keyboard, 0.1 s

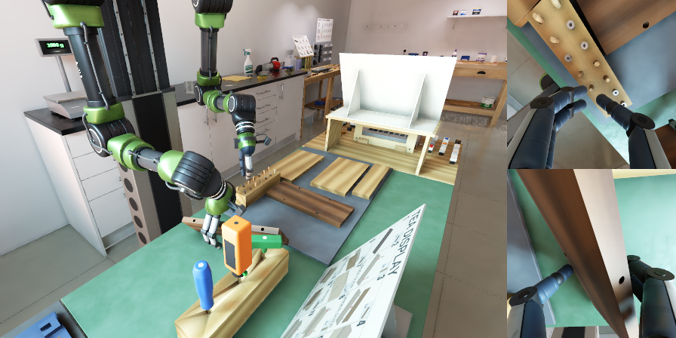R -83 494 564, 4 100 -1, -60 2 -80, 55, tips 0 -35 144, 12 36 146, -12 38 146. L -27 441 813, 0 100 0, 21 0 -98, 13, tips 0 15 145, 12 -14 146, -12 -14 146. Base. Camera 534, -1 46 89, 100 1 0

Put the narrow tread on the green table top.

R> f1 z13 thumb 0 -9 1 index 0 6 1 middle 0 6 0
